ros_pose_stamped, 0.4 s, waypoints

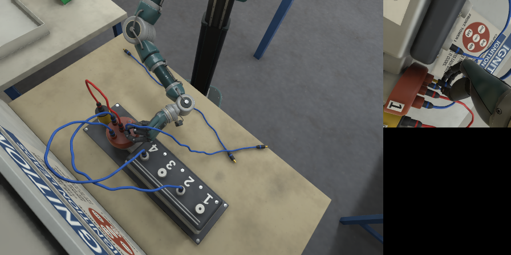R 642 -205 169, 19 -97 -14, 98 18 9, 11, tips 15 34 124, 24 59 125, 6 60 124, -10 43 56, -22 42 51. Base. Camera 932 0 930, -43 1 -90, -22 97 12
pose: {position: {x: 0.6423, y: -0.2051, z: 0.1691}, orientation: {x: 0.503, y: 0.562, z: -0.394, w: 0.525}}
gripper: {position: 0.0106}
thumb: {thumb_x: 0.0152, thumb_y: 0.0339, thumb_z: 0.1241}
index: {index_x: 0.0244, index_y: 0.0590, index_z: 0.1251}
middle: {middle_x: 0.0063, middle_y: 0.0600, middle_z: 0.1242}
ring: {ring_x: -0.0103, ring_y: 0.0428, ring_z: 0.0560}
little: {little_x: -0.0218, little_y: 0.0416, little_z: 0.0509}
base: {forward: 0.0000, left: 0.0000, turn_left: 0.000}

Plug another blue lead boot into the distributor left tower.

pose: {position: {x: 0.6422, y: -0.2057, z: 0.1642}, orientation: {x: 0.503, y: 0.561, z: -0.394, w: 0.526}}
gripper: {position: 0.0000}
thumb: {thumb_x: 0.0199, thumb_y: 0.0618, thumb_z: 0.1121}
index: {index_x: 0.0212, index_y: 0.0440, index_z: 0.1191}
middle: {middle_x: 0.0057, middle_y: 0.0498, middle_z: 0.1200}
ring: {ring_x: -0.0107, ring_y: 0.0422, ring_z: 0.0558}
little: {little_x: -0.0214, little_y: 0.0416, little_z: 0.0507}
base: {forward: 0.0001, left: 0.0002, turn_left: 0.000}
